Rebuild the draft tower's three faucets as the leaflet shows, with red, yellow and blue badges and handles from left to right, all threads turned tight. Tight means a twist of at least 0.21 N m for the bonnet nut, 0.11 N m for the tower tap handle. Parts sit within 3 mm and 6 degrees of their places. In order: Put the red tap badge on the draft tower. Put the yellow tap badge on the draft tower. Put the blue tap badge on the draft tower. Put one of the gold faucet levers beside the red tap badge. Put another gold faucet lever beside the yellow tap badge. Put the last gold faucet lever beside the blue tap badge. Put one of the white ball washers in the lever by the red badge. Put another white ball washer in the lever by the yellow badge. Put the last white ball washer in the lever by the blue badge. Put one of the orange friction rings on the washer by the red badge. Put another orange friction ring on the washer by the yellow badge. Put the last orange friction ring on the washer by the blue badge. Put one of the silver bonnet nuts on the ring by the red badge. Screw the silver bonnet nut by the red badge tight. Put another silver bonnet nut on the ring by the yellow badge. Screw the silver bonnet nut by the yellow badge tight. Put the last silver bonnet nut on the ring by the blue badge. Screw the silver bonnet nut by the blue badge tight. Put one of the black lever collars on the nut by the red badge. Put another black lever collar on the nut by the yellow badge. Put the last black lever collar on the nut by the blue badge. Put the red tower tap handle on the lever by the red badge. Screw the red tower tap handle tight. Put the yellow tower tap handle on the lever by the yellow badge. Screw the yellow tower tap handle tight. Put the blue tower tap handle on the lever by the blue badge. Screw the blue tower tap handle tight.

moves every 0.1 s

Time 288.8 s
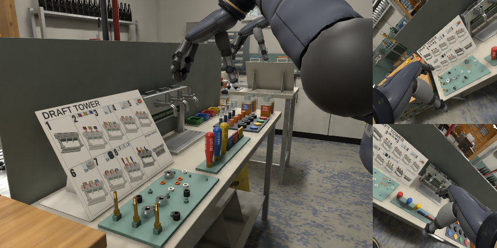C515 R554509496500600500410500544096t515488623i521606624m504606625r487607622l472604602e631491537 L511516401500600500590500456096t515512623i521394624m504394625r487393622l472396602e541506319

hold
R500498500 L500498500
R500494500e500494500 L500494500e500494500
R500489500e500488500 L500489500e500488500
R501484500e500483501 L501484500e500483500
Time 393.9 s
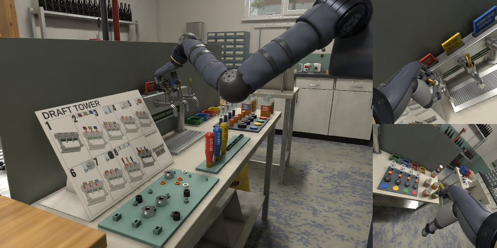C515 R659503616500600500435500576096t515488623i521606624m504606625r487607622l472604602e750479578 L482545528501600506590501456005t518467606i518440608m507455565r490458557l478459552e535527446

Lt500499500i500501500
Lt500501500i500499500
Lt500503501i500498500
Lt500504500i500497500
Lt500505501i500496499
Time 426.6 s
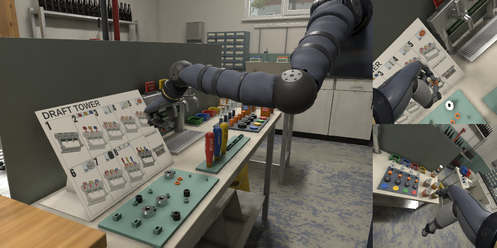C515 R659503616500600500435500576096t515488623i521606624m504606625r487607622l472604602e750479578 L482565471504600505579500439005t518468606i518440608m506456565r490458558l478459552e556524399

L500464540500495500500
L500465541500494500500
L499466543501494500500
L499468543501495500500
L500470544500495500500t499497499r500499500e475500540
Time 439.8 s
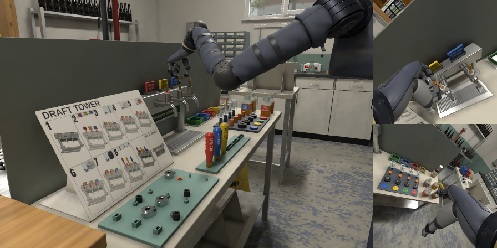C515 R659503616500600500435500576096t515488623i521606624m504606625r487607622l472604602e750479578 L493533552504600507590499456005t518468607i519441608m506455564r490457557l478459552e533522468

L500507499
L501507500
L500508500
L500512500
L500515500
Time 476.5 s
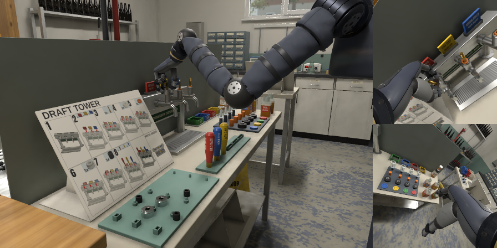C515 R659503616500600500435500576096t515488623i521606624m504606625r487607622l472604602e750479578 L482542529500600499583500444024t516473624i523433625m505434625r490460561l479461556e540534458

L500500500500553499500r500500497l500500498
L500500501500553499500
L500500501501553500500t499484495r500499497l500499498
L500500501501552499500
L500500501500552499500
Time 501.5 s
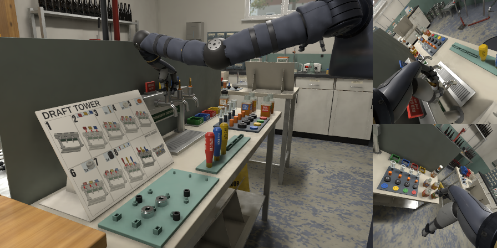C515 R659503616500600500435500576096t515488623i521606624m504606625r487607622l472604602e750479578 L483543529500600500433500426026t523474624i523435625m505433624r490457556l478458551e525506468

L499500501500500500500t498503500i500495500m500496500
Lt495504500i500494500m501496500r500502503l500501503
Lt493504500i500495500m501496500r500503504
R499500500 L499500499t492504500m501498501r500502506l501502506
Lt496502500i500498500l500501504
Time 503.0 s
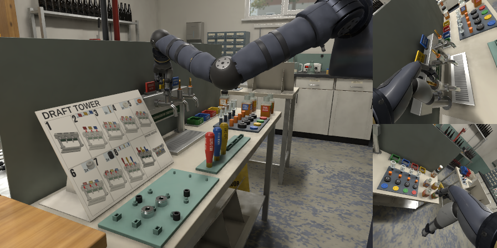C515 R659503616500600500435500576096t515488623i521606624m504606625r487607622l472604602e750479578 L482543529500600500502500400038t515480624i523427625m506426625r490460566l479460559e529519449

hold
L500500499
hold
hold
L500500499
hold
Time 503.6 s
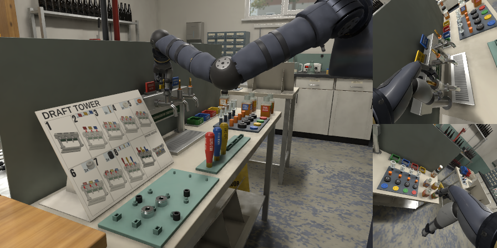C515 R659503616500600500435500576096t515488623i521606624m504606625r487607622l472604602e750479578 L482543529500600500501500400038t515480624i523427625m506426625r490460566l479460559e529519448

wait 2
L499500500
Lt500496500i500503500m500503500
L499499500m500504500
Lt500496500i500503500m500504500
Lt500496500i500503500m500504500
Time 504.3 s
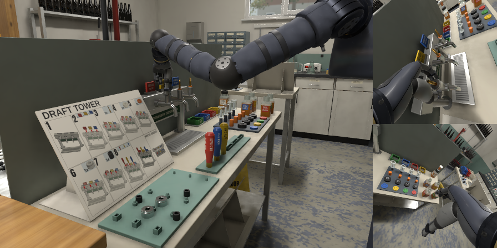C515 R659503616500600500435500576096t515488623i521606624m504606625r487607622l472604602e750479578 L482543529500600500501500400031t515476624i523430625m506430625r490460566l479460559e529518449

Li500503500m500504500
Lt500496500i500503500m500504500
Lt501495499i500501500m500502500
Lt502482495i499508498m500508497r500500498l500500499
Lt503469488i499514496m499514494r500500497l500500497
Lt504466486i498516495m499516493r500500497
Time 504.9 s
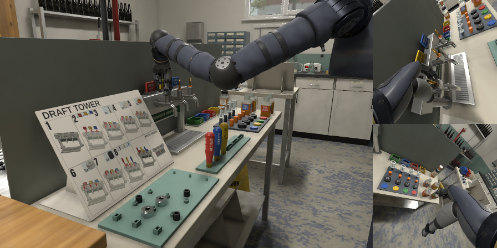C515 R659503616500600500435500576096t515488623i521606624m504606625r487607622l472604602e750479578 L482543528500600500501500400024t515472624i524433625m506434625r490460564l479460557e529518448

Lt504466486i498518495m499517493r500500497l501500498
L500500501500506500500i498518494r500500497l501499498
L500500501500513500500r500500497l501499498
L500500500500517500500r500500497l500500498
L500500500500517500500r500499497l500500498
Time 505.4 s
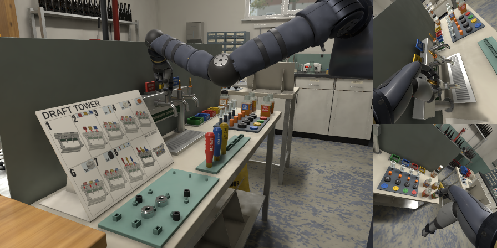C515 R659503616500600500435500576096t515488623i521606624m504606625r487607622l472604602e750479578 L481543529500600500483500402022t518472624i525433625m505435624r490460559l479460554e528517451

L501500501500517500500
L501500501500517500500t500467486m501514494r500499498l500499498
L502500500500517500500
L502500500500517500500t496467486r500499499
L502500500499518499500
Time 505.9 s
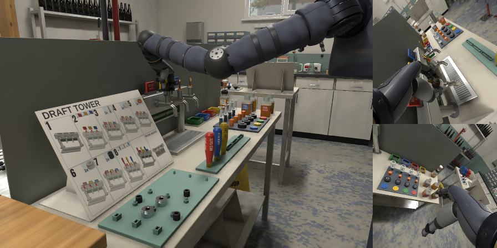C515 R659503616500600500435500576096t515488623i521606624m504606625r487607622l472604602e750479578 L481543529500600501454500411022t521471624i524433625m505436624r490459557l478459551e526512459

L503500500499518499500
L503500500500518500500t494467486r499499499l500499499
L503499499500517500500
L503499499499511500500t492467485r500499499
L503499499499505500500
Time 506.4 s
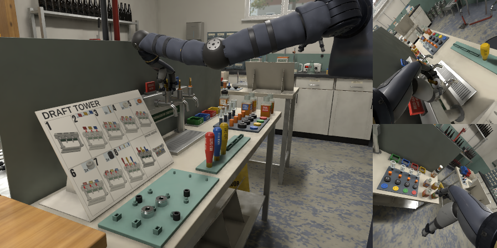C515 R659503616500600500435500576096t515488623i521606624m504606625r487607622l472604602e750479578 L481543529500600500434500425022t522472624i524433625m505437624r490457556l478458551e525505468

hold
R502499499 Lt491467485
Lt497475491i498514496m501509496
Lt497491498i499505499m500503499
Lt500501500i500499500m500499500
Lt499502500i500498500m500498500
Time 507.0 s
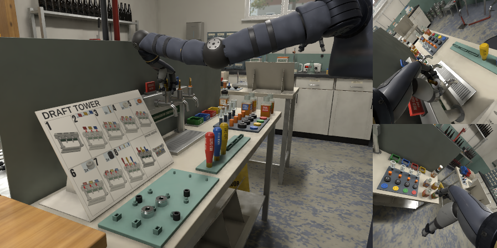C515 R659503616500600500435500576096t515488623i521606624m504606625r487607622l472604602e750479578 L481543529500600500433500425025t522474624i524432625m505435625r490457556l478458551e525505468

L502500499t499503500i500497500m500497500
Lt500503500i500496500m500496500
Lt497506500i500496500m501493500r500501504l500502504
Lt495505500i500498500r500501503l500501503
Lt495503500i500499500r500502506l501502505
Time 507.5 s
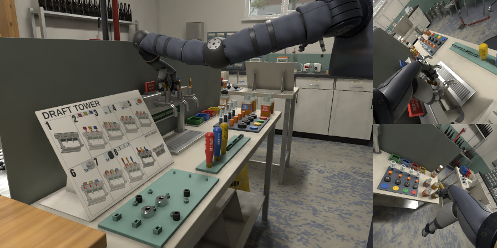C515 R659503616500600500435500576096t515488623i521606624m504606625r487607622l472604602e750479578 L482543529500600500433500426038t518480624i524427625m506427625r490458559l478459554e525505468

R500500500 Lt497500500r500501504l500501502
L500500500500498500500t498500500l500500502
L500500500500487500500r500500502l500500502
L500500499500475500500t499500500r500500502
L500500498500467500500r500500502l500500502
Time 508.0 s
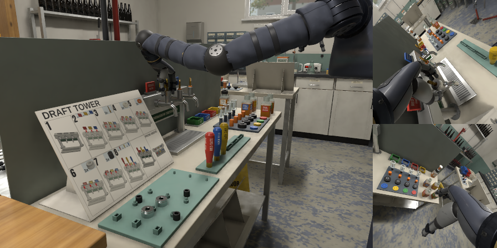C515 R659503616500600500435500576096t515488623i521606624m504606625r487607622l472604602e750479578 L482543529500600500448500415038t515480624i524427625m506427625r490459564l478460557e525510462

L500500498500463500500r500500502
L500500499500464500500
L500499500501469500500r500500501l501501501
L500499501501482500500l501501501
hold
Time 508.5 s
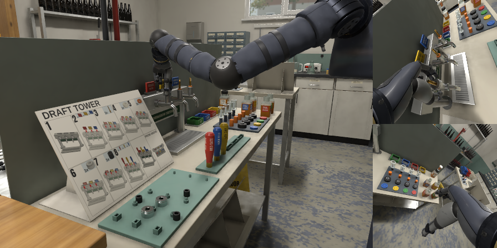C515 R659503616500600500435500576096t515488623i521606624m504606625r487607622l472604602e750479578 L482543529500600500501500400038t515480624i524427625m506427625r490459566l479461559e529518449

L500500500500499500500
hold
hold
hold
L499500499t500496500i500504500m501503500
Lt500495500m501504500
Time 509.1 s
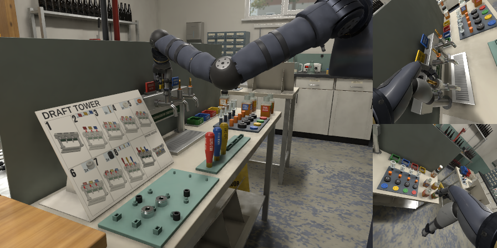C515 R659503616500600500435500576096t515488623i521606624m504606625r487607622l472604602e750479578 L482543528500600500502500400035t515478624i524429625m506428625r490459566l479461559e529519449

Li500504500
Lt500496500i500504500m500504500
Lt500497500i500505500m500504500
Lt500497500i500499500m500504500
Lt499500500i499501500m500499500
Lt501487497i499508498m499505498r500500499l500500499
Lt502476492i498514496m499510496r500500497l500500497
